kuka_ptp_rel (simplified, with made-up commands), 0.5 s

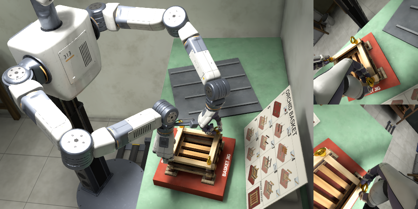R joints 78 21 -95 88 -104 90 -38, 523 -49 174, -18 43 -88, 20 -86 -47, 19, tips 14 27 124, 23 59 125, 6 64 125, -10 41 66, -21 39 59. L joints 92 15 -121 58 -60 67 54, 640 124 174, 46 10 -88, 82 33 46, 14, tips 14 -33 125, 24 -66 126, 6 -58 125, -10 -40 66, -22 -39 59. Torso joints 844. Base. Camera 968 -679 1198, -43 57 -70, 86 49 -12

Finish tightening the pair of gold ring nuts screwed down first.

R: PTP_REL {A1 -1.40, A2 0.38, A3 1.98, A4 0.62, A5 1.56, A6 1.51, A7 18.31}
R: GRIP(0.0)
R: SET_thumb({thumb_x 4.7, thumb_y 32.4, thumb_z -17.1})
R: SET_index({index_x -2.7, index_y -16.3, index_z -7.4})
R: SET_middle({middle_x -1.1, middle_y -18.2, middle_z -8.3})
R: SET_ring({ring_x 0.0, ring_y 0.0, ring_z -4.4})
R: SET_little({little_x 0.3, little_y 1.0, little_z -3.9})
L: PTP_REL {A1 -0.14, A2 1.08, A3 0.98, A4 1.67, A5 -2.79, A6 2.67, A7 -16.90}
L: GRIP(0.0)
L: SET_thumb({thumb_x 1.3, thumb_y -17.2, thumb_z -7.4})
L: SET_index({index_x -1.5, index_y 10.4, index_z -3.6})
L: SET_middle({middle_x -0.8, middle_y 8.4, middle_z -4.8})
L: SET_ring({ring_x 0.1, ring_y 0.1, ring_z -4.1})
L: SET_little({little_x 1.4, little_y -1.0, little_z -4.5})
